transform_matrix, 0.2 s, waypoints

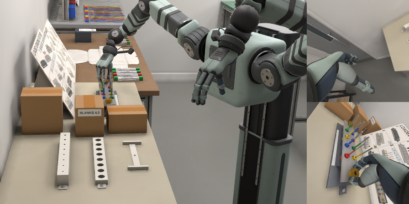R 268 -610 67, -1 1 -100, 88 48 0, 23, tips 11 19 104, 20 54 105, 6 55 105, -9 36 47. L 470 380 331, 0 0 -100, -97 -23 0, 81, tips 13 10 103, 18 -89 104, 3 -89 105, -11 -90 102. Base. Camera 1200 1310 718, -49 -80 -33, -86 51 4
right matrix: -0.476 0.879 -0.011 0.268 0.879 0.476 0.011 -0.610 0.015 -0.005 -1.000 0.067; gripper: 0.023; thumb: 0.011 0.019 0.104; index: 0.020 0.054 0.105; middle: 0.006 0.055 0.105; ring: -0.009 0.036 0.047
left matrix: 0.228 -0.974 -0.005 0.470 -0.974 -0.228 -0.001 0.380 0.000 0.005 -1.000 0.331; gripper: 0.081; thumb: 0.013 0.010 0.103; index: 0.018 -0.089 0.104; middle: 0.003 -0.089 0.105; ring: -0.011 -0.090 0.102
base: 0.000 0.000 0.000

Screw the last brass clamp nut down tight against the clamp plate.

right matrix: -0.019 1.000 -0.005 0.270 1.000 0.019 0.005 -0.611 0.005 -0.005 -1.000 0.067; gripper: 0.009; thumb: 0.015 0.031 0.101; index: 0.019 0.049 0.103; middle: 0.005 0.050 0.103
left matrix: 0.228 -0.974 -0.004 0.470 -0.974 -0.228 -0.002 0.380 0.001 0.005 -1.000 0.331
base: 0.000 0.000 -0.001
